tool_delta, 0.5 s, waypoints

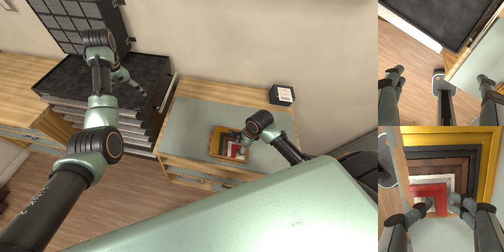R 249 672 320, 0 100 7, 20 -7 98, 30, tips 0 -24 146, 12 23 147, -12 23 146. L -268 474 457, 0 100 0, 95 0 31, 126, tips 0 75 145, 12 -74 147, -12 -74 147. Base. Camera 1556, 0 84 55, 100 0 0

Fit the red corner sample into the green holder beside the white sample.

R502505423500500500522t500489500i500511500m500512501 L500500500 B500500500
